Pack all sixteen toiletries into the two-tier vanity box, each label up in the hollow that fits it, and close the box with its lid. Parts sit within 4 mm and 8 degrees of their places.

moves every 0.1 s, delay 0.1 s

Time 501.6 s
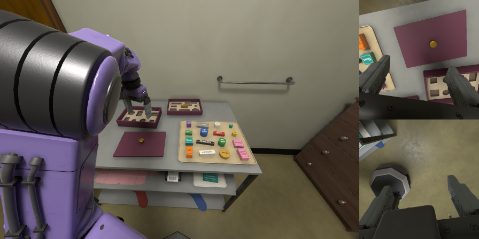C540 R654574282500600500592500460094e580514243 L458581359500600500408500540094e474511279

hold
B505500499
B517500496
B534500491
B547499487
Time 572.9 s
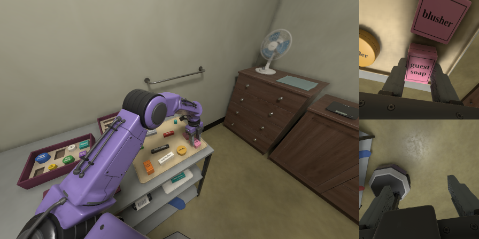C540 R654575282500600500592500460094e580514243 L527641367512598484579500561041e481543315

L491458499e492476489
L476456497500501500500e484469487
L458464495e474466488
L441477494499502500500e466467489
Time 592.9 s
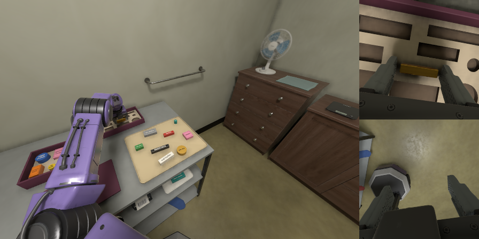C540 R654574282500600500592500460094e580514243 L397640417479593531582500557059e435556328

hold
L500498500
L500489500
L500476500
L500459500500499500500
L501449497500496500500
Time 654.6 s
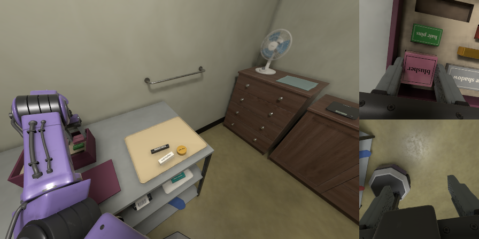C540 R654574282500600500592500460094e580514243 L363627362510598482413500451052e413546315

L500502500
L500505500500500500510
L500506500500500500505
L500502500
L500491500
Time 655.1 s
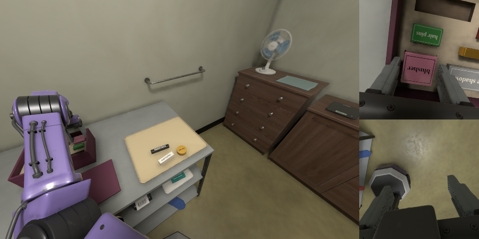C540 R654574282500600500592500460094e580514243 L362628362510598482413500451057e413547315

L501477500
L505460499500502500500e509481495
L512451498499505500500
L531457494499511500500
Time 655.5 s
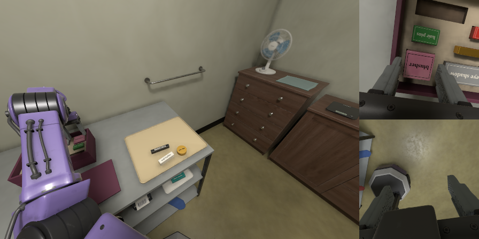C540 R654574282500600500592500460094e580514243 L363620362510598482413500452057e414544314

L550471490498516499482
L564486487497520499500
L571496486497522499500
L572502485496522499500
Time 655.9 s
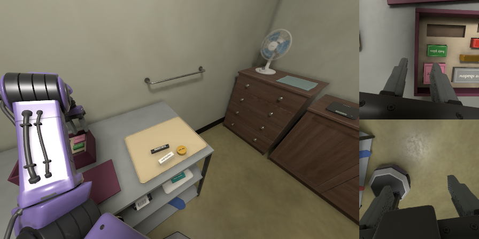C540 R654574282500600500592500460094e580514243 L378611359507597479405500467039e425531312

L573505485497522499500e551474488
L573506485496522499500
L573506486497522500500
L573507486497522500500
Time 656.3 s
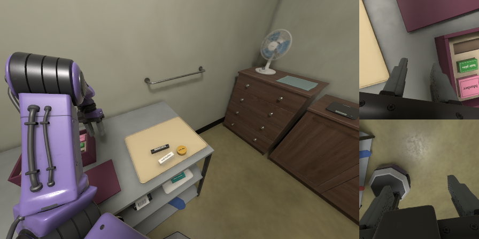C540 R654574282500600500592500460094e580514243 L402612355502597475400500492039e441522307

L573506486497522500500
L573506486496522500500
L573506486496522500500
L573506486497522500500e540496481
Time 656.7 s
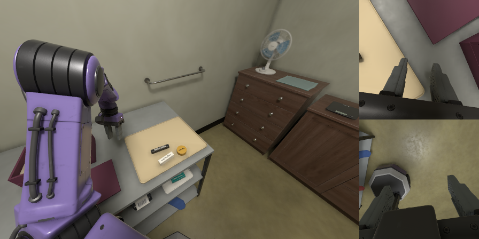C540 R654575282500600500592500460094e580514243 L425614350494596472401499516039e456517302

L573506486497522500500
L573506486497522500500
L573506487497522500500
L572507487497522500500e526501484
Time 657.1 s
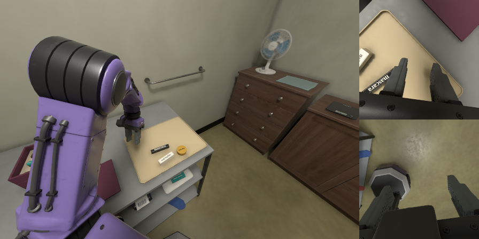C540 R654574282500600500592500460094e580514243 L448616346486595471408499540039e468516295

L572508487497522501500e518501488
L572512487497522501500e509502496
L569516488497522501500e503504505
L555527491498521501500e505510513
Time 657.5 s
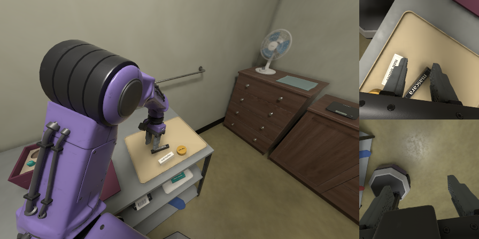C540 R654574282500600500592500460094e580514243 L471618342477594473421499561039e476516290

L538537495498519500500e511516517
L521539497499514500500e512517517
L509534499499509500500e506515517
L503521500
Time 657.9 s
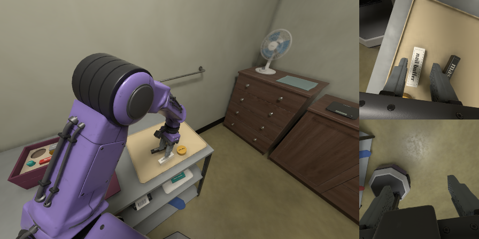C540 R654574282500600500592500460094e580514243 L484629340471593476435499576039e479520295

hold
L500503500
hold
hold
L500508500
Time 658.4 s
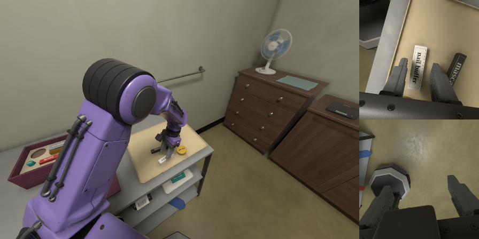C540 R654574282500600500592500460094e580514243 L484633340471593476437500577039e479522298

L499515500
L499521499
L500520500
L500515500
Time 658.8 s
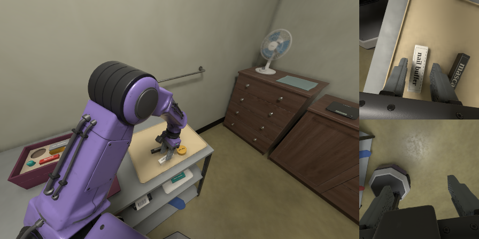C540 R654574282500600500592500460094e580514243 L484638340471593476437500577039e480525300

L500510500
hold
hold
hold
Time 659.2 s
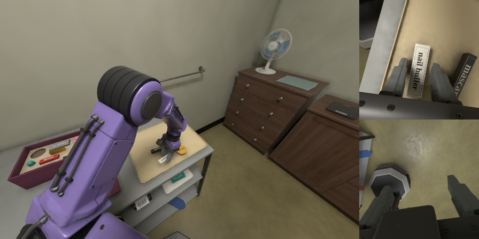C540 R654574282500600500592500460094e580514243 L484641340471593476437500577039e481526301

L500500500500500500480
hold
hold
hold
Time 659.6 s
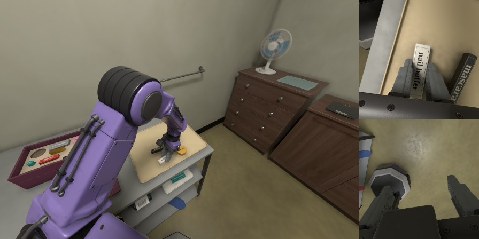C540 R654574282500600500592500460094e580514243 L484641340471593476437500577024e481526301

L500498500
L500489500
L500476500
L500459500
L498446499500501500500
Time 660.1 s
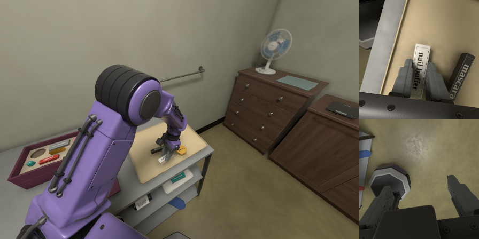C540 R654574282500600500592500460094e580514243 L484638340471593476437500577024e480525300

L488441499500502500500
L474445499
L455458499499502500500
L440473498499503500500
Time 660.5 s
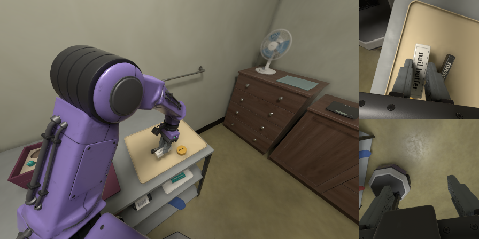C540 R654574282500600500592500460094e580514243 L479619340471593477438499578024e471514290

L430486498
L426492497500503500500
L425495497500503501500
L425496497500503501500
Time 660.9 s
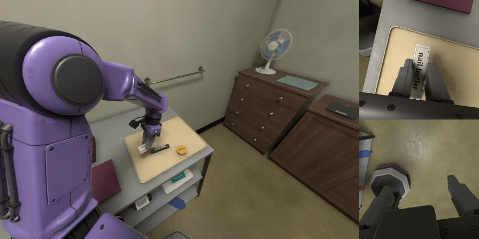C540 R654574282500600500592500460094e580514243 L458613339471593478440500580024e460509287

L425497497500503501500
L424497498500503501500e472496496
L424497498500503501500e484498498
L424497498500503501500e496500502
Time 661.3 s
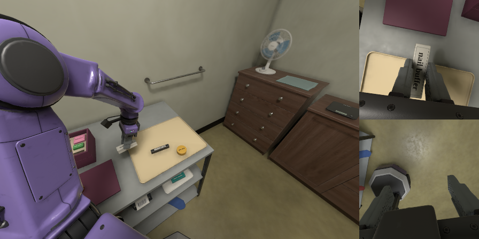C540 R654574282500600500592500460094e580514243 L436612339470593478443500582024e452508285

L424497498500503501500e504502507
L424496498501504501500e506505512
L424496498e504507517
L424495498501503501500e499509520
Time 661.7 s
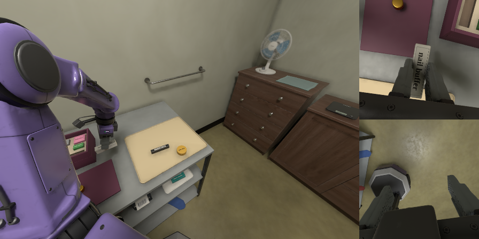C540 R654574282500600500592500460094e580514243 L412612338470593479445501584024e450509287

L423496498500503502500e486510520
L424497499500504502500e472510517
L428502499e465511515
L436507498500503501500e470513518
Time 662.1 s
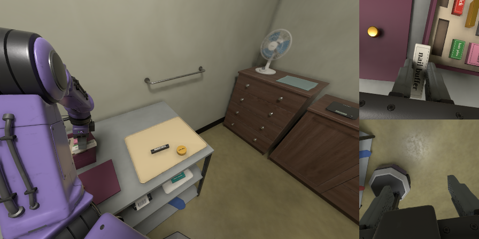C540 R654574282500600500592500460094e580514243 L388610337469593480448501585024e446511293

L451513498e479514519
L467515499
L483512501
hold
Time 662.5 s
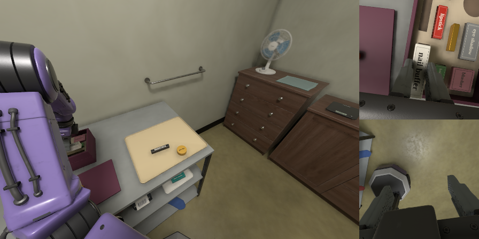C540 R654574282500600500592500460094e581514243 L371614336468593481450501587024e438515298

hold
hold
hold
hold
L500509500
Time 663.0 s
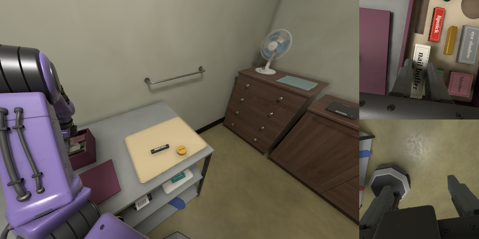C540 R654574282500600500592500460094e580514243 L369616337468593481450500587024e436517300

L500517499
L500524499
L499523500
L500519500
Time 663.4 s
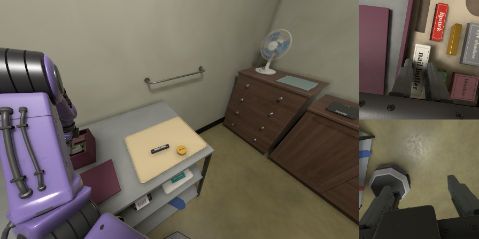C540 R654574282500600500592500460094e580514243 L369621337468593481450500587024e435518302

L500513500
L501508500
hold
L500501500
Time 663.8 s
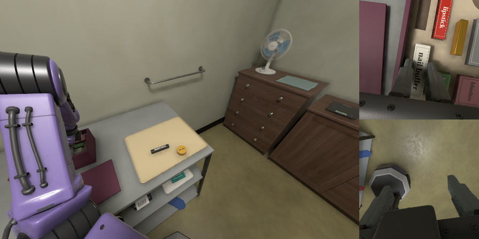C540 R654574282500600500592500460094e580514243 L369625337468593481450500587024e434520304

hold
hold
L500503500
L500505500500500500510
L500506500500501500507
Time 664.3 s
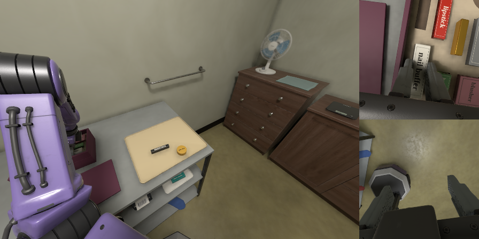C540 R654574282500600500592500460094e580514243 L369626337468593481450500587031e434521304

hold
hold
L500498499
L500490499
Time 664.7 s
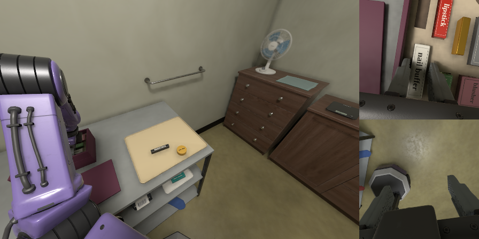C540 R654574282500600500592500460094e580514243 L369627337467593481451500587031e434521305

L501478500
L504464501501500499500
L511456502502500498500
L529461505503500496500
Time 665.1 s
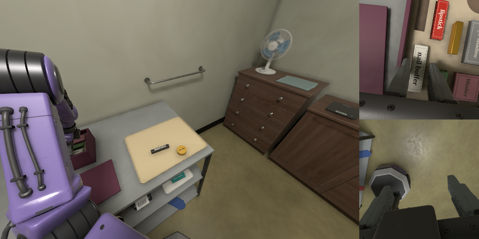C540 R654574282500600500592500460094e580514243 L369620337468593482451500587031e435518302

L548474509504501494500e526483479
L562488512504501492500e528487484
L569498514504502491500e532491489
L571503514504501490500e532494492
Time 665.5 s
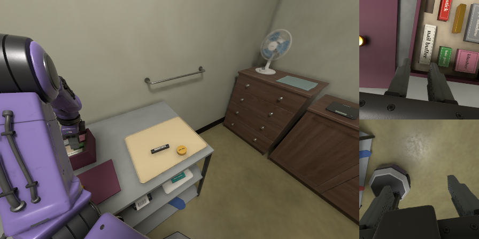C540 R654574282500600500592500460094e580514243 L384611340474595486452499588031e442512294

L571506514505502490500e528495491
L571507514505501490500
L572507514505502490500
L572507514505501490500
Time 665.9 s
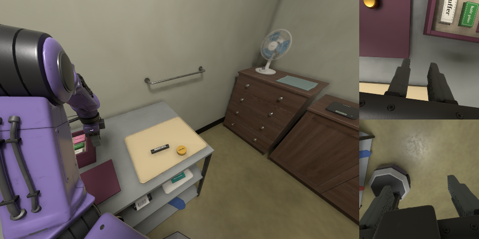C540 R654574282500600500592500460094e580514243 L407613344483598492453499588031e452511291

L572507514505502490500
L572507514505501490500
L572507514504502490500
L572507514504501490500e511501498
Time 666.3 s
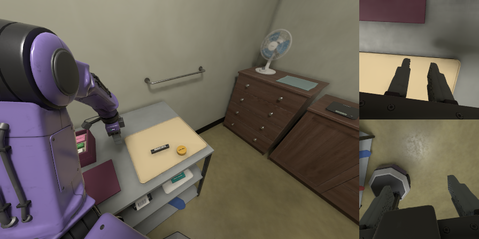C540 R654574282500600500592500460094e580514243 L430615349493600497455499589031e456509288

L572507515504502490500e511502500
L572508514505501490500e511503501
L572509514505502490500e509503504
L571513513505501489500e508505508
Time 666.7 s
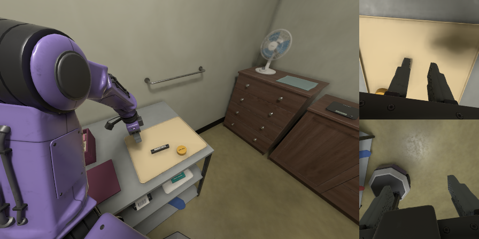C540 R654574282500600500592500460094e580514243 L452617353503600502456499590031e460510287

L567519513504502489500
L552529510504501490500
L534538507504501492500
L517538504503501494500
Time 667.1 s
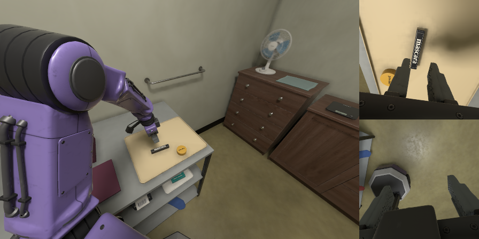C540 R654574282500600500592500460094e580514243 L472624357514599506458500591031e463512291

L507532502502501495500
L502520501501500497500
hold
hold
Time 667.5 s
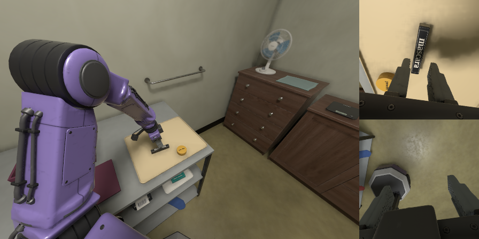C540 R654574282500600500592500460094e580514243 L475633358519598508459500591031e460516298

hold
hold
hold
L500508499
L501516498
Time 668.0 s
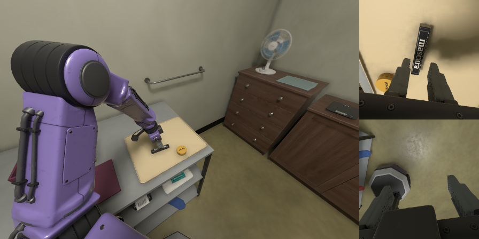C540 R654574282500600500592500460094e580514243 L475634358519598509458500591031e459516299

L501522498
L500522499
L500517500
L500511500
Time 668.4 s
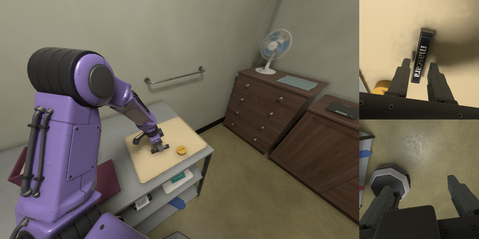C540 R654574282500600500592500460094e580514243 L475640357519598508458500591031e459518303

L500505500
hold
hold
L500500500500500500481
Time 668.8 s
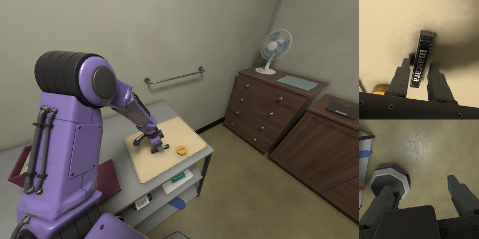C540 R654574282500600500592500460094e580514243 L475642357519598509458500591031e458520305

hold
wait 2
L500498500
L500489499
L500477499
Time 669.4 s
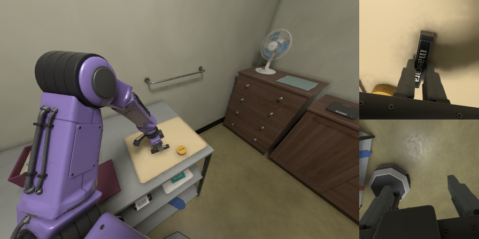C540 R654574282500600500592500460094e580514243 L476642357519598509458500591017e459519304

L500460500e506481472
L498447499500499500500e506478464
L489442497e501476459
L477444493500499500500
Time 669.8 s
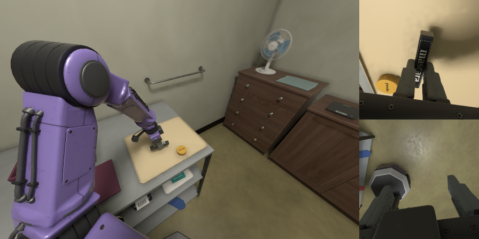C540 R654574282500600500592500460094e580514243 L475632357519598509458500591017e460515297

L459458488500499500500
L444473484
L434486482499498500500
L430493480e475493485
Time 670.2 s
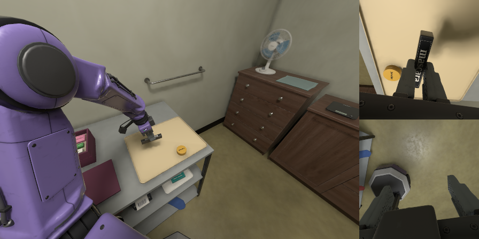C540 R654574282500600500592500460094e580514243 L465616354519598510457499590017e455508285

L429497479e487496490
L429498479500499501500e499498495
L429498479500499501500e504501501
L428497480e506503508
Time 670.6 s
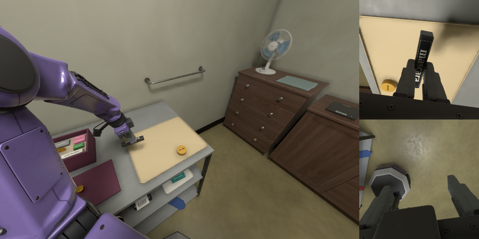C540 R654574282500600500592500460094e580514243 L442615348519598509456500590017e448506281

L428498480500499501500e505506515
L428498480500499501500e503508522
L428498480e500511527
L428497479500499501500e496514532
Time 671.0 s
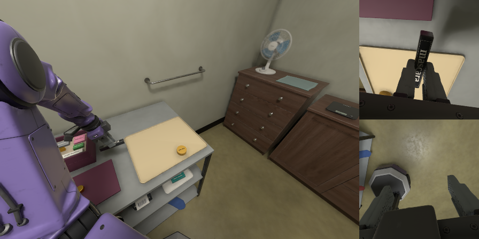C540 R654574282500600500592500460094e580514243 L420613342519598510455500589017e449507284

L427497479500498501500e486515530
L427497479e477516528
L427498479e469516524
L427498479500499501500e461515518
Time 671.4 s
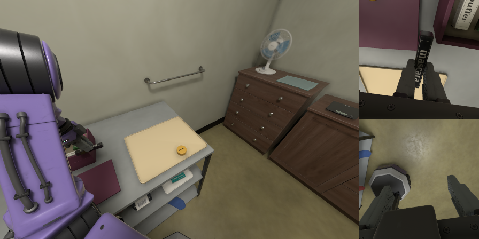C540 R654574282500600500592500460094e580514243 L397612335519598510453500588017e445511293

L428498479e455515511
L428498479499499501500e454518511
L428499479499499501500e453522511
L429500479e452524507
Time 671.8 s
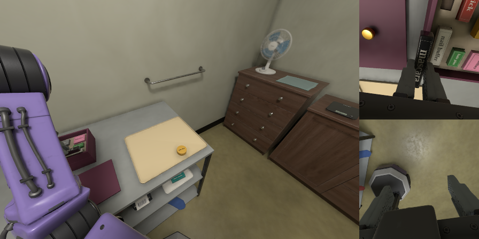C540 R654574282500600500592500460094e580514243 L371611328519598510452500588017e428518299

L433505481500498501500e453528507
L440509483e457530506
L455514487e467527506
L470516491
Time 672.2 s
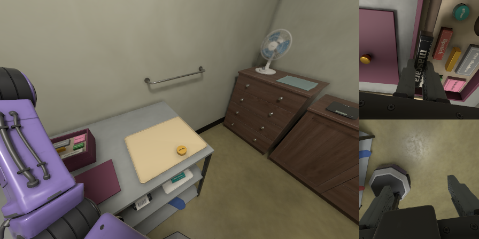C540 R654574282500600500592500460094e580514243 L352612322519598510451500587017e417525300

L485513495
hold
L498503499
hold
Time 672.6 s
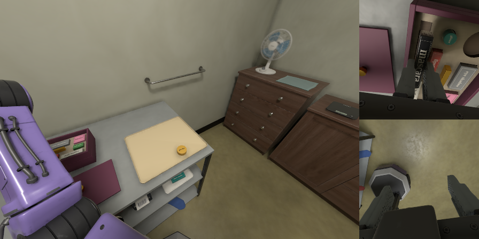C540 R654574282500600500592500460094e580514243 L344616320518598510451500587017e411530301

hold
hold
L500509501
L500517501
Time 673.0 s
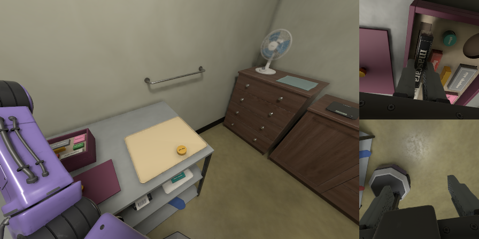C540 R654574282500600500592500460094e580514243 L344617320518598510451500587017e410530301

L500523500
L499523500
L500519500
L500514500
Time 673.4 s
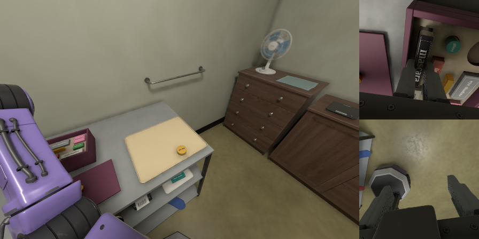C540 R654574282500600500592500460094e580514243 L344624320518598510451500587017e409532302

hold
L500504499
hold
hold
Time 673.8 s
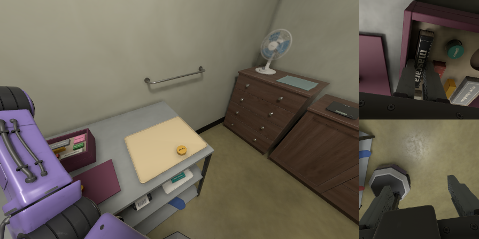C540 R654574282500600500592500460094e580514243 L344626320518598510451500587017e408534302

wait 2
L500503500
L500505500500500500510
L500505500
L501503499
